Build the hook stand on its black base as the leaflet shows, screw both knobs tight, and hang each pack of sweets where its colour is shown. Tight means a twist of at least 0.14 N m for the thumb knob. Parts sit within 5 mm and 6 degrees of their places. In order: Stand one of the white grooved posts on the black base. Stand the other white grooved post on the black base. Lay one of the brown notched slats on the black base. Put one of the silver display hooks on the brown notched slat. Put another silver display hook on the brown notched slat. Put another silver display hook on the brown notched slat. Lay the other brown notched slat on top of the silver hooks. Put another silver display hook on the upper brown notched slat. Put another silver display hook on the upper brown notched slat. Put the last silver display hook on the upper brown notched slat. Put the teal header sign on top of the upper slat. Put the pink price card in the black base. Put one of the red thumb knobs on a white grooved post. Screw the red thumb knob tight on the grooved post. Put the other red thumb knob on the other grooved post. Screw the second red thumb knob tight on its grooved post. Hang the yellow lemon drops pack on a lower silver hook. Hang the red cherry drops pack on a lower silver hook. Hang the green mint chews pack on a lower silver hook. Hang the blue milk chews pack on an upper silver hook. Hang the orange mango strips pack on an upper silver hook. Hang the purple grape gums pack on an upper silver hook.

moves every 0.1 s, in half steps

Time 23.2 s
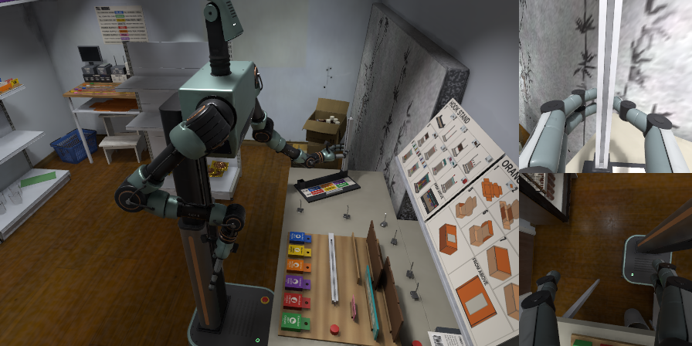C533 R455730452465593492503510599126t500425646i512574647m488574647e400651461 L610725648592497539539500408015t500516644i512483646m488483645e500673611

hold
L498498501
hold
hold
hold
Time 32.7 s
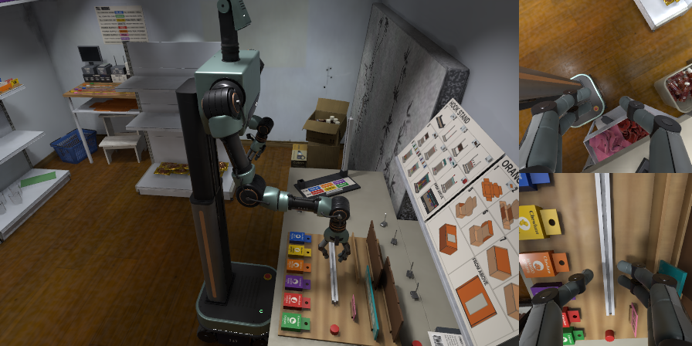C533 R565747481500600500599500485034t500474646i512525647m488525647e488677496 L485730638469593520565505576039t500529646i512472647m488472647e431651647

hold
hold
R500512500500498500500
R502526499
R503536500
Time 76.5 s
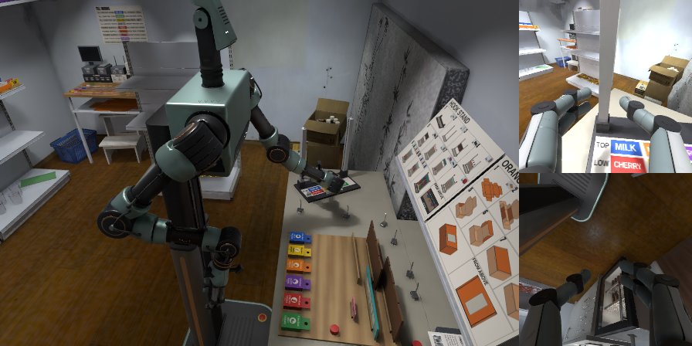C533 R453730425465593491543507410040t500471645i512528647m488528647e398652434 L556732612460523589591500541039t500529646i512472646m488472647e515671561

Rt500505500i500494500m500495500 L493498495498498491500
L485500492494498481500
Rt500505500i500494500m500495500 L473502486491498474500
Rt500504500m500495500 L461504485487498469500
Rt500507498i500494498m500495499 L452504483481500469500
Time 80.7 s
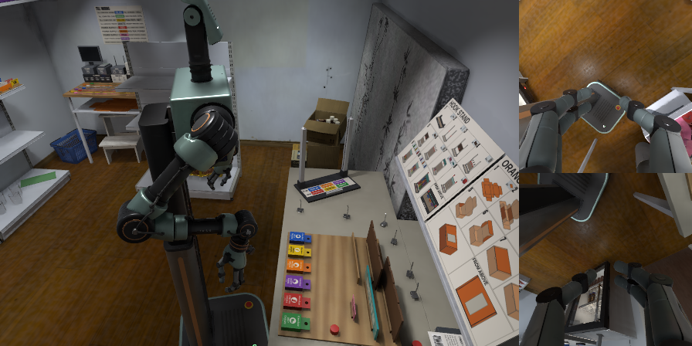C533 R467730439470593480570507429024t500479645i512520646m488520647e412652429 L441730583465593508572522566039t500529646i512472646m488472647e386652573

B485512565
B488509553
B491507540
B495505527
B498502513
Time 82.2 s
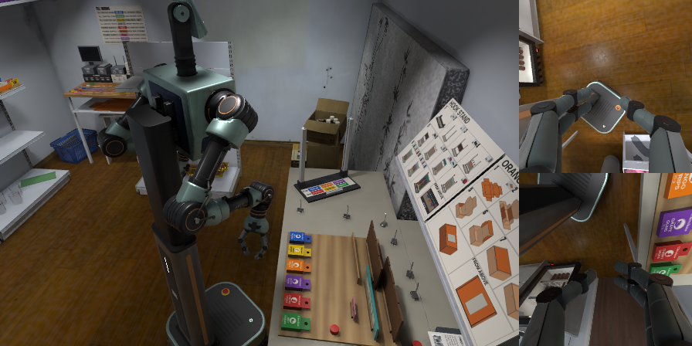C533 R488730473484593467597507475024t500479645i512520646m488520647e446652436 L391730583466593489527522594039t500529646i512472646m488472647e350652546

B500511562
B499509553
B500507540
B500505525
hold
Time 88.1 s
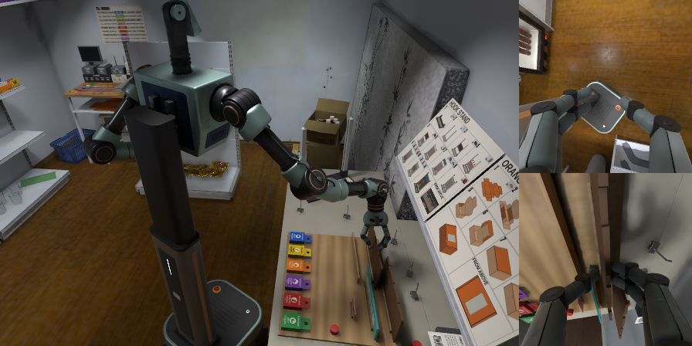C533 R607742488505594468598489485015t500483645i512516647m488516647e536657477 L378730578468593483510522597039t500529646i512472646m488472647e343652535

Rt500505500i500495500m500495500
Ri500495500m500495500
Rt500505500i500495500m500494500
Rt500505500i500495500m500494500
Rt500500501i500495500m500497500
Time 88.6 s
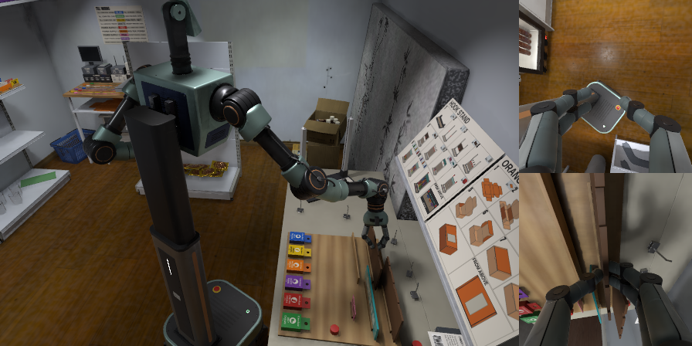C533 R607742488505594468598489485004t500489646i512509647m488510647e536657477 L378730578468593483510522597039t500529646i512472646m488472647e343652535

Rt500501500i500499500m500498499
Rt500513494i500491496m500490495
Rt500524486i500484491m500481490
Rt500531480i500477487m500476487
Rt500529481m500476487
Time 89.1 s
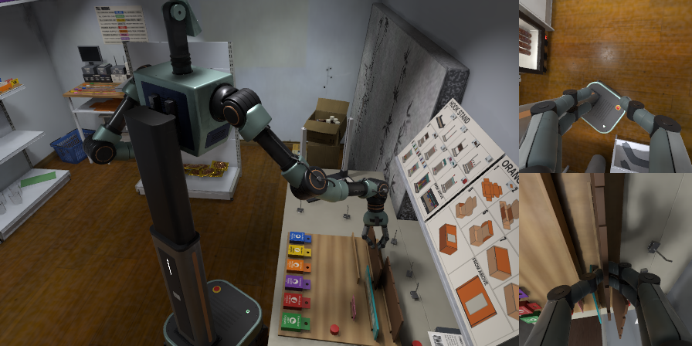C533 R607742488505594468598489485000t500491645i512507646m488508647e536657477 L378730578468593483510522597039t500529646i512472646m488472647e343652535

hold
Rt500528482
R498490501
R500478500
R499464498
R497450500
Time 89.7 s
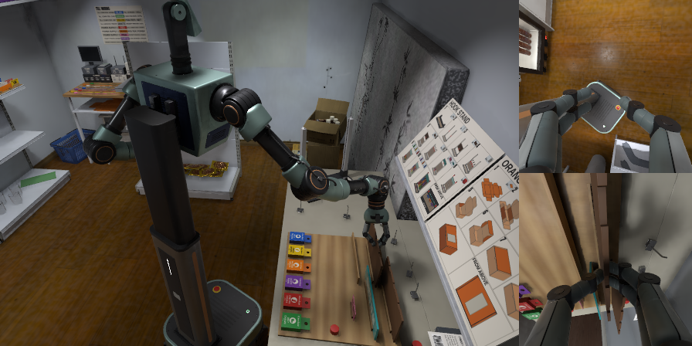C533 R607737488506594468598489485000t500491645i512507646m488508647e536656474 L378730578468593483510522597039t500529646i512472646m488472647e343652535

R497442500
R497440500
R496448501
R497460503
R498476501
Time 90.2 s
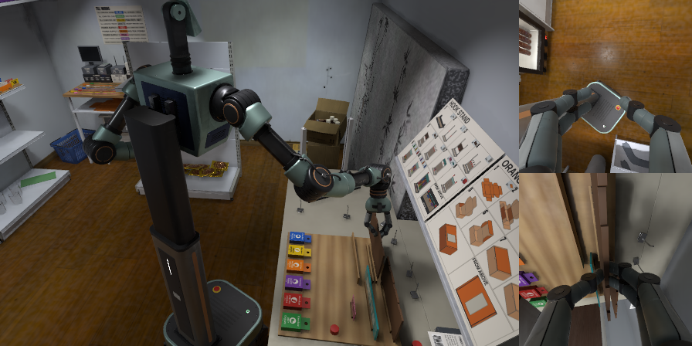C533 R607725488506594468598489485000t500491645i512507646m488508647e538650466 L378730578468593483510522597039t500529646i512472646m488472647e343652535

hold
hold
hold
R499492517504498502500
R501488536510496502500
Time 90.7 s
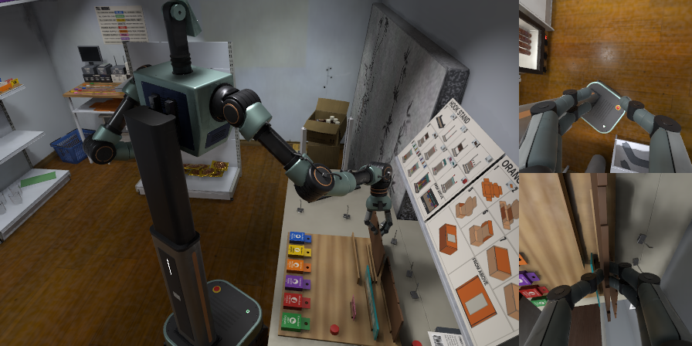C533 R607724490505595470599490486000t500491645i512507646m488508647e539650466 L378730578468593483510522597039t500529646i512472646m488472647e343652535

R506482560514492504500
R509474582518490506500
R510466599522488505500
R509460607524484503500
R510454612524482503500
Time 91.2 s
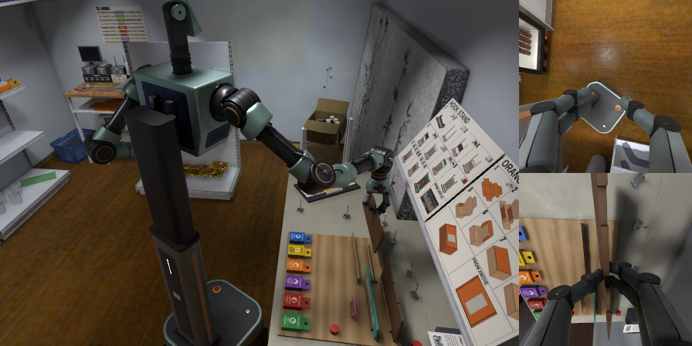C533 R610716514503599488600496496000t500491645i512507646m488508647e542652476 L378730578468593483510522597039t500529646i512472646m488472647e343652535

R508450606524482503500
R507444604523480502500
R506440603521480500500
R504438601520478499500
R503434600520478499500
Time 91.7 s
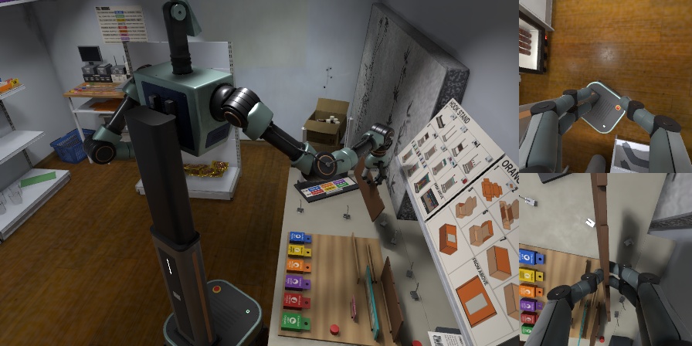C533 R613702542503600508599496514000t500491645i512507646m488508646e546651491 L378730578468593483510522597039t500529646i512472646m488472647e343652535

R500430597519476497500
R499426595517474496500
R498422593516474494500
R495420590515474493500
R491418589514472491500
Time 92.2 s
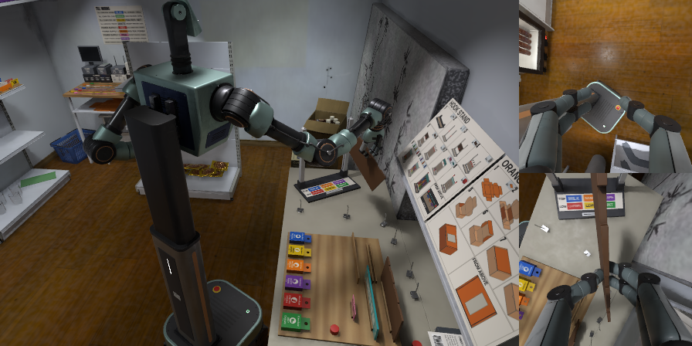C533 R613683568503597523592488536000t500491645i512507646m488508646e549647508 L378730578468593483510522597039t500529646i512472646m488472647e343652535

R490420584511470488500
R487418584510470487500
R484416584508468485500
R480416588504462481500
R475420592500458479500
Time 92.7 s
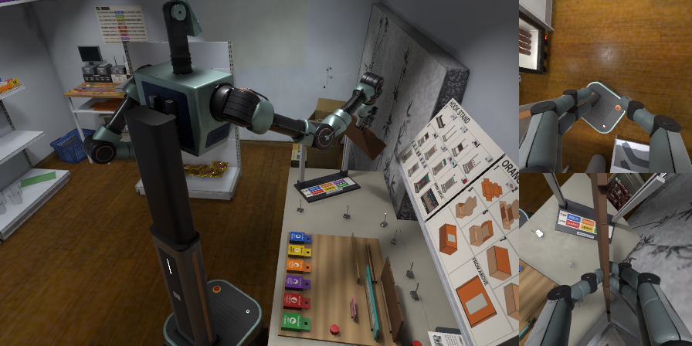C533 R610662591508595531574473562000t500491645i512507646m488508646e549640526 L378730578468593483510522597039t500529646i512472646m488472647e343652535

R467430591495454475500
R459436597491448471500
R450452599487440469500
R441466597484436469500
R431478598481432469500t500528483i500477487
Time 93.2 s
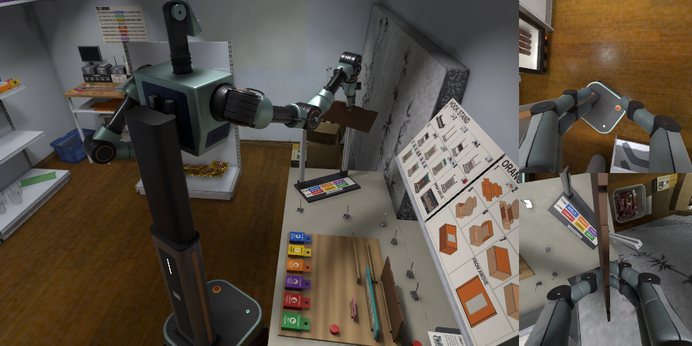C533 R598649617518595527524469592000t500491645i512507646m488508646e540630548 L378730578468593483510522597039t500529646i512472646m488472647e343652535

R428488592481430471500
R428494585482432476500
R431496574482438479500
R441498557486450483500
R459498538492466488500
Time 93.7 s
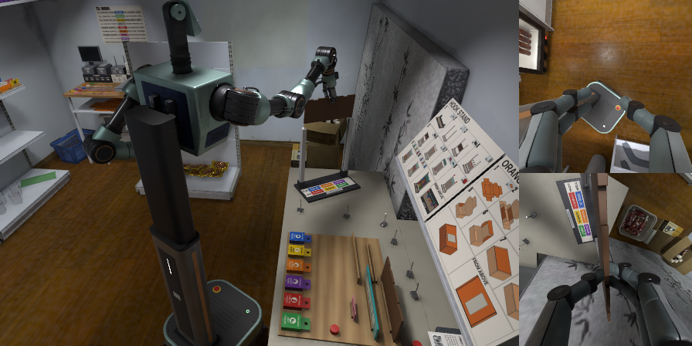C533 R582649637523595523468485594000t500491645i512507646m488508646e527624563 L377730578468593482510522597039t500529646i512472646m488472647e343652535

R474498519498480494500
R490496506499492498500
R499498498500498500500
hold
hold
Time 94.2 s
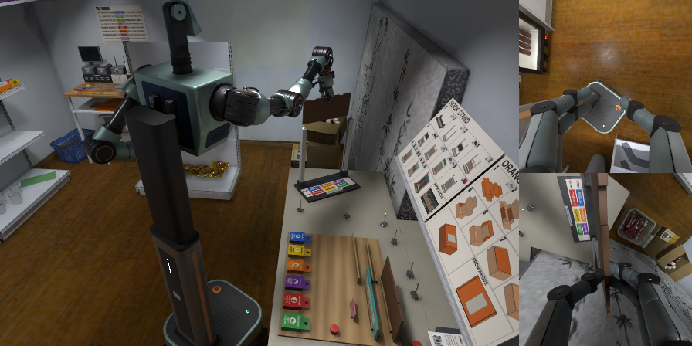C533 R580649640523594524462487591000t500491645i512507646m488508646e525623564 L378730578468593482510522597039t500529646i512472646m488472647e343652535

hold
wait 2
R499496493
hold
R500496494
hold
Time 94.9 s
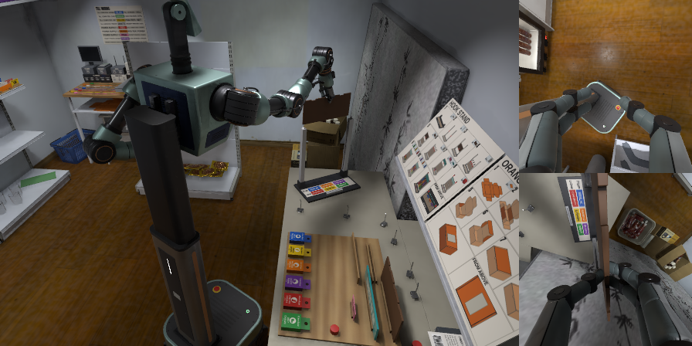C533 R580649639523594524462486591000t500491645i512507646m488508646e525624564 L378730578468593482510522597039t500529646i512472646m488472647e343652535

hold
hold
R500500494
R504504492
R505506490
R505506490500502500500
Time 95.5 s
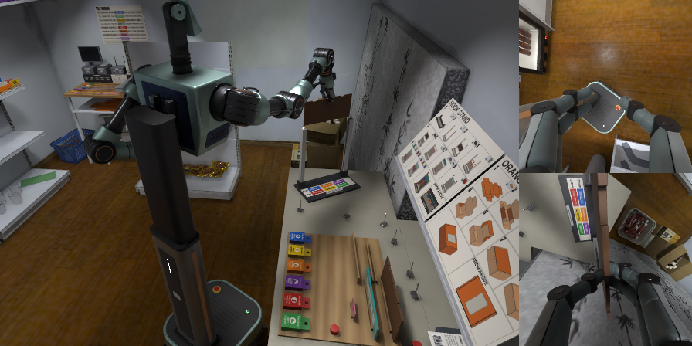C533 R581650638523594524462486591000t500491645i512507646m488508646e526625563 L378730578468593482510522597039t500529646i512472646m488472647e343652535

R505506490
R505504490
R502502493
hold
hold
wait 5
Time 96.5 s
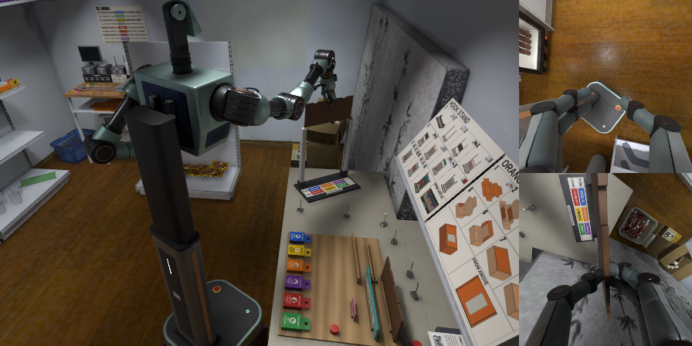C533 R582652637523594523463487592000t500491645i512507646m488508646e526626562 L378730578468593482510522597039t500529646i512472646m488472647e343652535

R497496497500500497500
hold
R497500497
R499504496i500476486
R499508496
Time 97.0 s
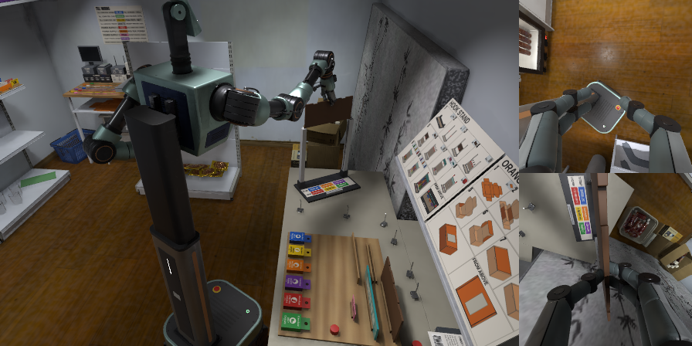C533 R582653637524594523462487592000t500491645i512507646m488508646e526627562 L378730578468593482510522597039t500529646i512472646m488472647e343652535

R500508497
R499508498
R497508497
R497510497
R499508498
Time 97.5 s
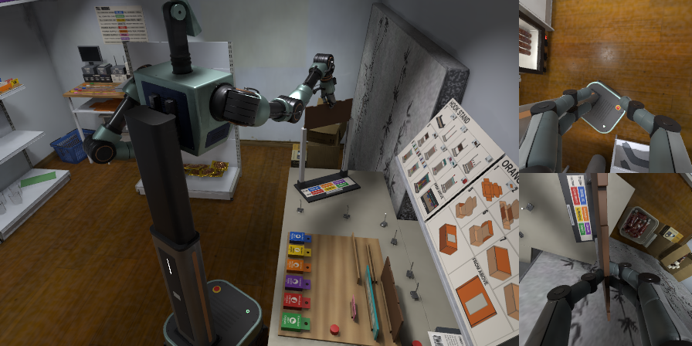C533 R582656637524594523462487592000t500491645i512507646m488508646e525629562 L378730578468593482510522597039t500529646i512472646m488472647e343652535

R497508497
R499508496
R499508496
R499506496
hold
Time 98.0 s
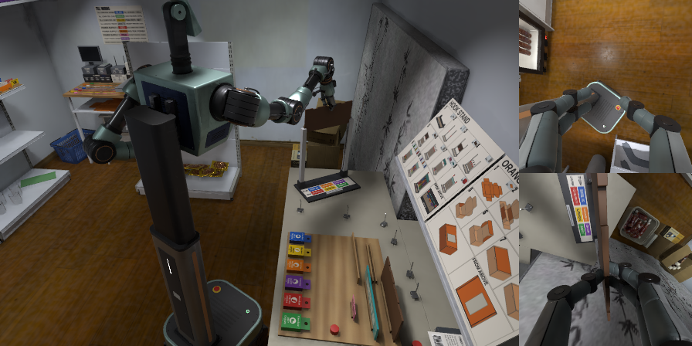C533 R582659637524594523463487592000t500491645i512507646m488508646e525630561 L378730578468593482510522597039t500529646i512472646m488472647e343652535

hold
R499496498
hold
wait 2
R497512497
R497530497
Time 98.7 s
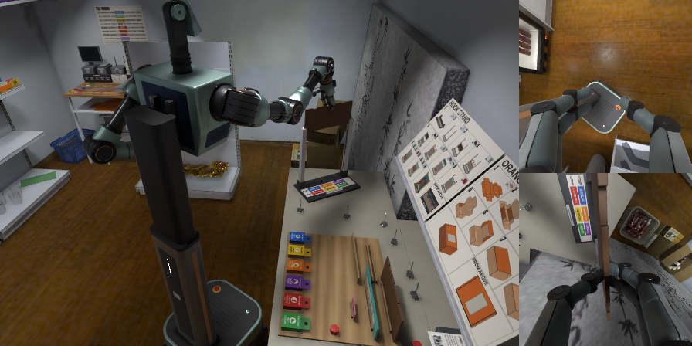C533 R582660637524594523462487592000t500491645i512507646m488508646e525630561 L378730578468593482510522597039t500529646i512472646m488472647e343652535

R497548497
R500552497501502502500
R499548496
R500534497
R497518497
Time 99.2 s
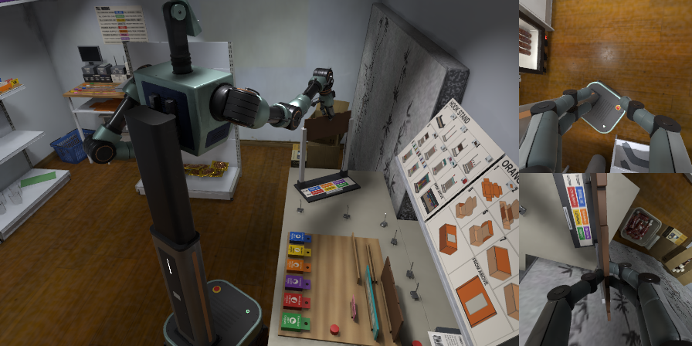C533 R582672637524594523463486592000t500491645i512507646m488508646e524635560 L378730578468593482510522597039t500529646i512472646m488472647e343652535

hold
hold
hold
hold
R500502497 L499504498
R500510497e501510502 L499514498e501516502
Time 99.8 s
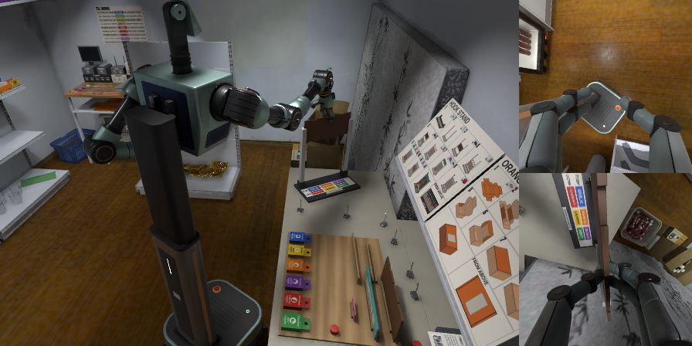C533 R582674637524594523463486592000t500491645i512507646m488508646e524636559 L377731578468593482510522597039t500529646i512472646m488472647e343652535

R497522497e501524502 L500524497e500530500
R497532497e501534502 L500534497e500540500
R499540498e501538502 L499542498e501542502
R500548497e500540500 L499550498e504544502
R499544496e500540500 L499546498e503544500
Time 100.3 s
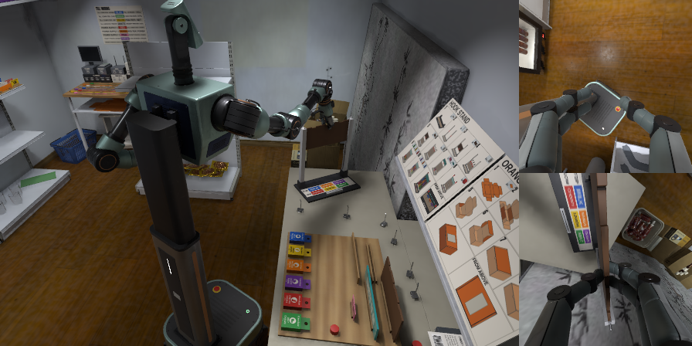C533 R582685637524594523463487592000t500491645i512507646m488508646e523645559 L377742578468593482510522597039t500529646i512472646m488472647e343661535

R497538497e501538502 L499540498e503542500
R497536497500500500500e501538502 L499540498e500542500
R497538497e501538502 L500540497e500542500
R499536498e501538502 L500538497e500542500
R499536498e501538502 L499538498e500542500
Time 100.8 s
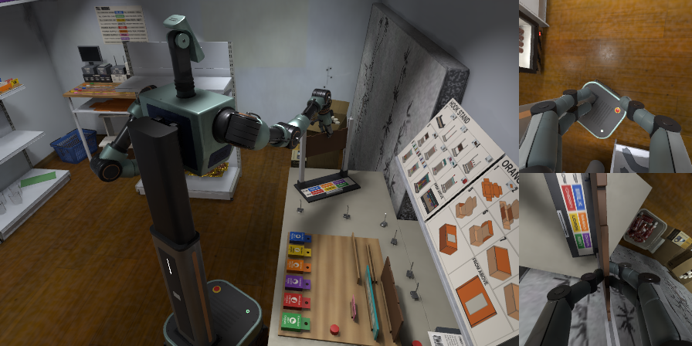C533 R582696637524594523463487592000t500491645i512507646m488508646e523656559 L378753578468593482510522597039t500529646i512472646m488472647e343672534

R500538497e501540502 L499542498e501544502
R499538496e500542500 L499542498e500544503
R497538497e500540500 L499540498e501544502
R497536497e501538502 L499538498e500542500
R499540498e501540502 L500540497e500544500
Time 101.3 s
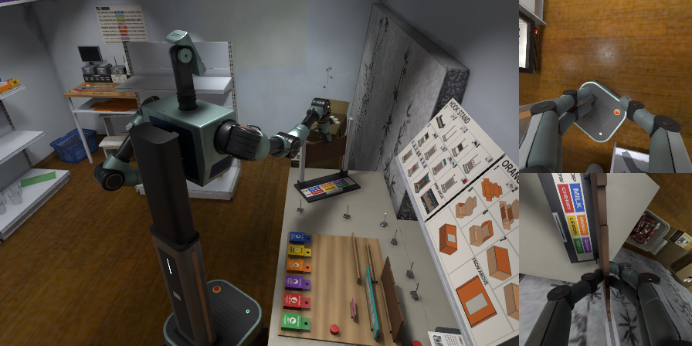C533 R582707637524594523463487592000t500491645i512507646m488508646e523667559 L378765578468593482510522597039t500529646i512472646m488472647e343684534

R500542497e501542502 L500544497e501546502
R500540497e501542502 L499544498e501546502
R497540497e500542500 L500542500e501544502
R497536497e500538500 L499538498e498542501
R497536497e501538502 L499538498e500542500
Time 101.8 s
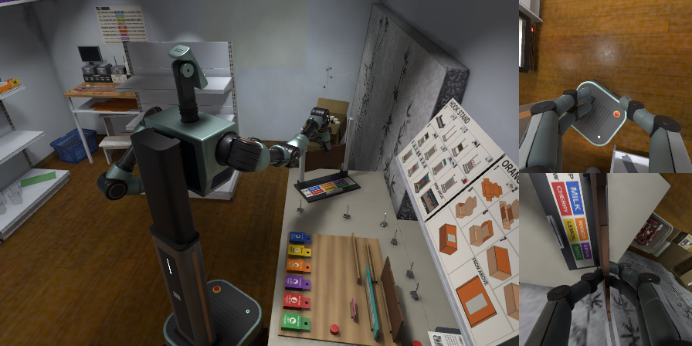C533 R582719637524594523463487592000t500491645i512507646m488508646e523679559 L378776578468593482510522597039t500529646i512472646m488472647e343695534

R499538498e501538502 L499540498e500542500
R499538498e501538502 L499540498e501542502
R499532498e501538502 L499536498e498542501
R499522496e503534503 L499526498e496538501
R497512497e501522502 L500514497e496524501
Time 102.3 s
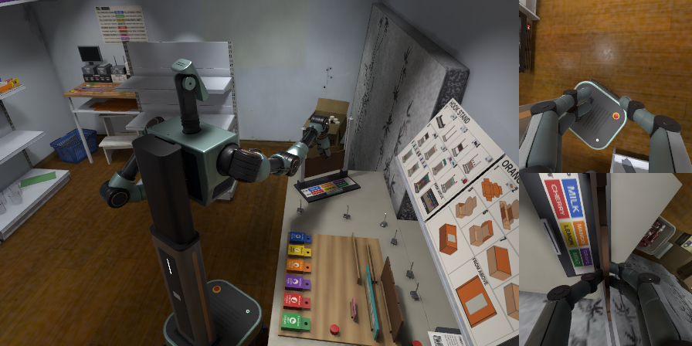C533 R582728637524594523463487592000t500491645i512507646m488508646e524689559 L378785578468593483510522597039t500529646i512472646m488472647e343706535

hold
L499500498
hold
R500498497
hold
R500498497
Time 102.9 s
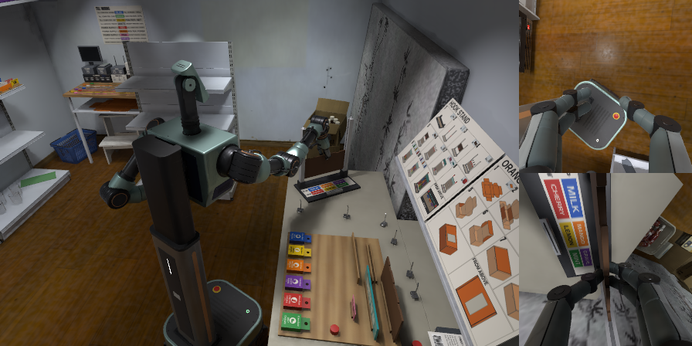C533 R582728637524594523463487592000t500491645i512507646m488508646e524690560 L378785578468593482510522597039t500529646i512472646m488472647e343707535

R499502498
R499506498
R499508498
R500508497
R500506497
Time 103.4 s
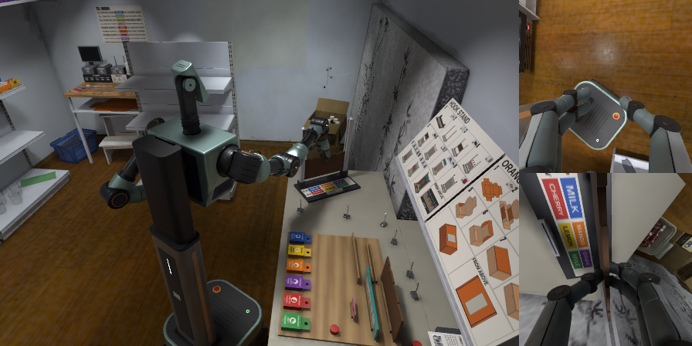C533 R582730637524594523463487592000t500491645i512507646m488508646e524691559 L378785578468593482510522597039t500529646i512472646m488472647e343707535

R499506496
R497508497
R497508497
Rt500527484i500475485
R499498498
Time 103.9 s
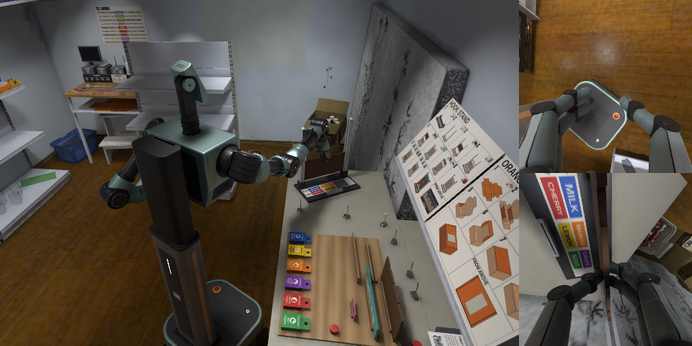C533 R582731637524594524463486592000t500491645i512507646m488508646e523691559 L377785578468593483510522597039t500529646i512472646m488472647e343707535

hold
hold
R499498496
hold
hold
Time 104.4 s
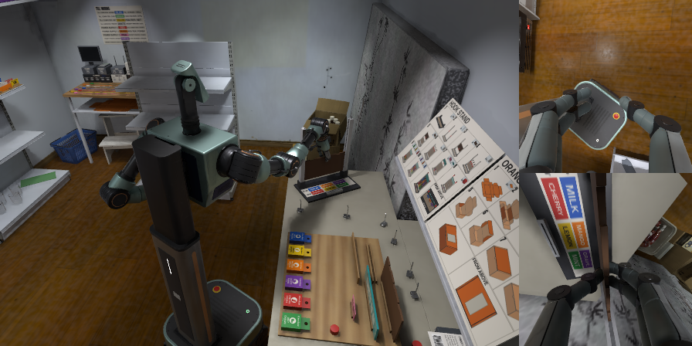C533 R582731637524594523463487592001t500490645i512508646m488509647e524691559 L378785578468593482510522597039t500529646i512472646m488472647e343707535

Rt500520489i500482490m500483492
Rt500506498i500494498m500495498
Rt500499500i500501500m500501500
Rt500498500i500502500m500502500
Rt500497500i500503500m500503500
Rt500496500i500505500m500505500
Rt500489500i500511500m500511500
Rt500491500m500509500
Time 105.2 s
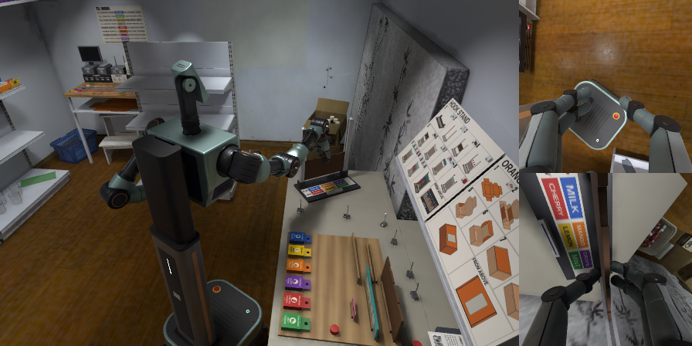C533 R582731637524594523463487592017t500482645i512516647m488517647e524691559 L378785578468593482510522597039t500529646i512472646m488472647e343707535

hold
hold
hold
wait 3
R499494498
R499486498
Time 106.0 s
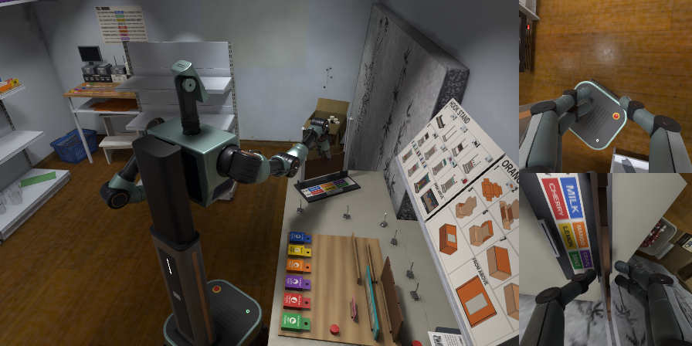C533 R582730637524594523463487592026t500478645i512521647m488521647e524691559 L378785578468593482510522597039t500529646i512472646m488472647e343707535

R499474498
R499462498
R499456498
R497462497
R499474496
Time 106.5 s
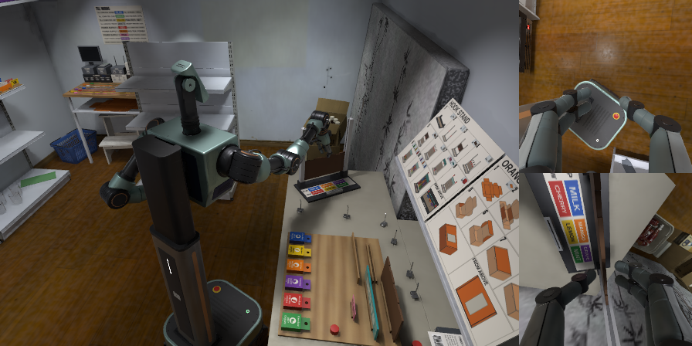C533 R582722637524594523463487592026t500478645i512521647m488521647e524688560 L378785578468593482510522597039t500529646i512472646m488472647e343707535

R500486497
hold
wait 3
R499498498
R500498500
hold
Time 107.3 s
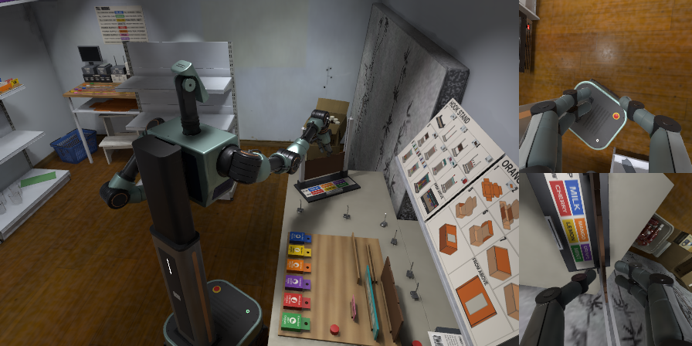C533 R582721637524594523463487592026t500478645i512521647m488521647e525687561 L378785578468593482510522597039t500529646i512472646m488472647e343707535

hold
Rt500499500i500501500m500501500
R501496489505508503500t500495500i500505500m500505500
R505492478513516510500
R512494453520528517500
R516500429524538522500
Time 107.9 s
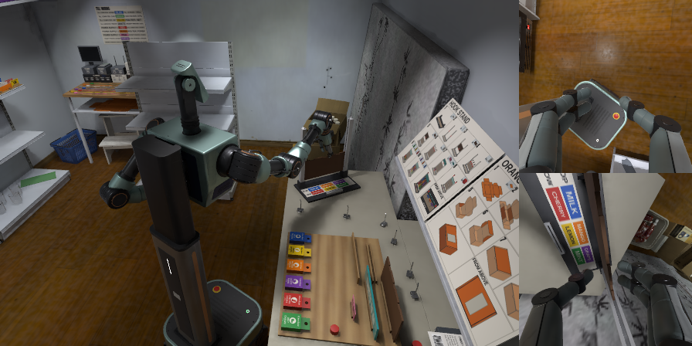C533 R583720633521594529475477594034t500474645i512525647m488525647e526692556 L377785578468593482510522597039t500529646i512472646m488472647e343707535

R518516406521542524500
R515528393514542522500
R509538390506536516500
R505544388500532513500
R504546390495530510500
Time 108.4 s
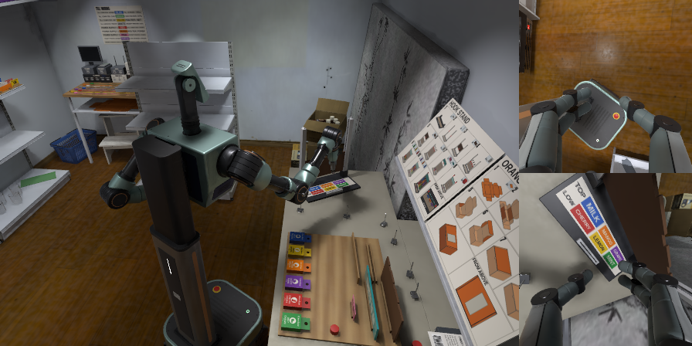C533 R587728606516593533514465593035t500473645i512526647m488526647e531711534 L378785578468593482510522597039t500529646i512472646m488472647e343707535

R505544394492528506500
R505544394491526502500
R506542393489526499500
R509538396488526495500
R512530406491524492500
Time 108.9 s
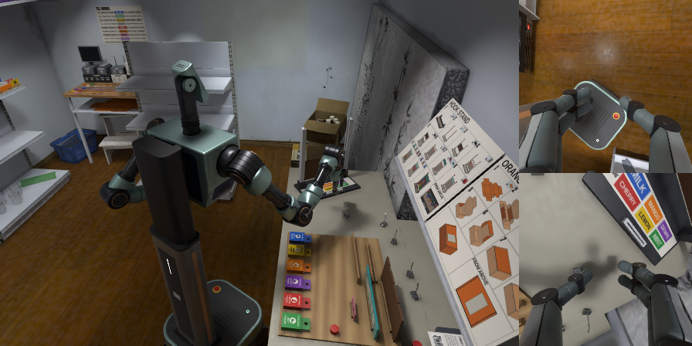C533 R588739577523595520537473589035t500473645i512526647m488526647e532719509 L378785578468593482510522597039t500529646i512472646m488472647e343707535

R513516426494518490500
R513506447497514490500
R508500469
R502500487497504497500
R500498497
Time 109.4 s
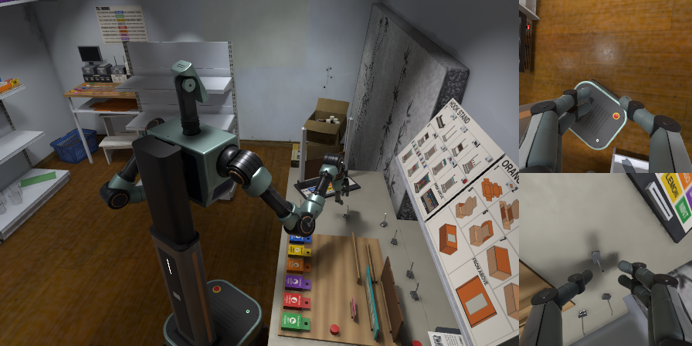C533 R591742565531594514545472585036t500473645i512526647m488526647e532719497 L378785578468593483510522597039t500529646i512472646m488472647e343707535

hold
hold
hold
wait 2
R498498501
hold
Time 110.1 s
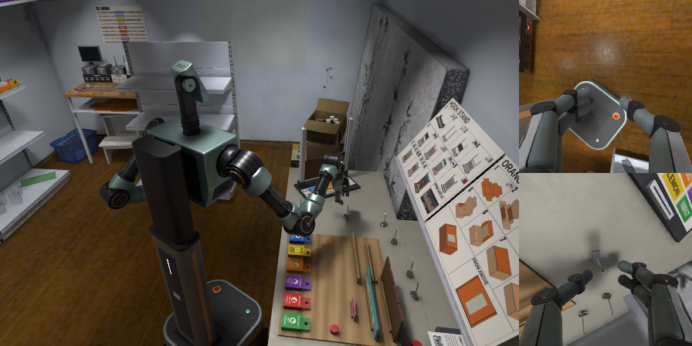C533 R592742565531594514545473585036t500473645i512526647m488526647e532720498 L378785578468593482510522597039t500529646i512472646m488472647e343707535

R497498500
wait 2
R505508512502498499500
R512520527
R517536533
R521548532502498499500
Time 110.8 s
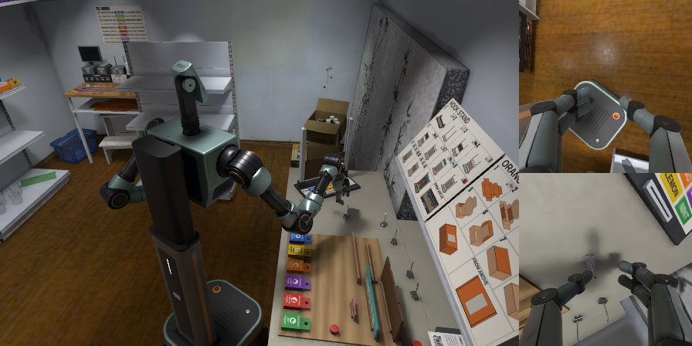C533 R594746570531594514544472585036t500473645i512526647m488526647e531721503 L378785578468593483510522597039t500529646i512472646m488472647e343707535

R524550513
R526540494
R525524484
R529512481
R531506481
